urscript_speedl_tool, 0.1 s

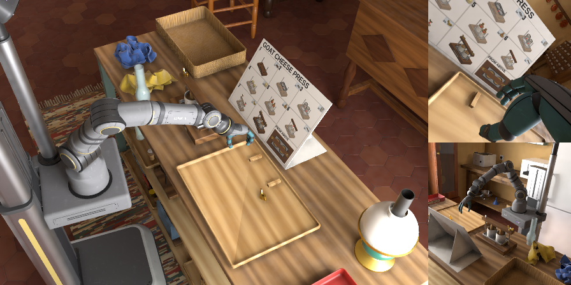R 93 1151 1036, 4 100 2, 95 -4 31, 48, tips 13 10 104, 18 73 105, 4 69 105. Camera 2084, 0 74 67, 100 -1 0

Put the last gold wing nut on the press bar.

speedl(in_tool([-0.209, 0.047, 0.109, 0.11, 0.00, 0.12]), a=5)
rq_move(105)
set_thumb([0.000, 0.000, 0.000])
set_index([0.000, -0.011, 0.000])
set_middle([0.000, 0.000, 0.000])
